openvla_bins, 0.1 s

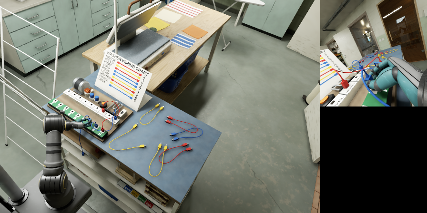R -450 88 1446, 50 -31 81, 84 39 -38, 12, tips 13 25 105, 17 50 106, 4 49 106. Base. Camera 2156, 12 -67 -73

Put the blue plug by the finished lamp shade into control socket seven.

128 128 128 128 128 129 0 128 128 128 128 128 128 128 128 128 128 128 128
